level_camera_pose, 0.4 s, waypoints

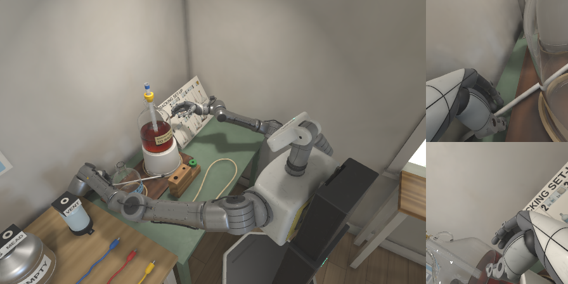R -190 809 1082, -71 0 -71, -71 0 71, 37, tips 14 24 134, 25 77 136, 6 78 136, -11 78 132. L -553 1086 821, 14 98 16, 11 14 -98, 22, tips 15 -31 134, 25 -70 135, 6 -70 135, -12 -70 131. Base. Camera 1107, 0 69 73, 100 0 0
R452702520429500429429500571037t500500500i500500500m500500500r500500500 L362772455514598516511514402022t500500500i500500500m500500500r500500500 B500500500

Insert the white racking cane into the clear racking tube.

Rt500499500 L362771455514598516512514402011t500495500i500508500m500508500r500506500
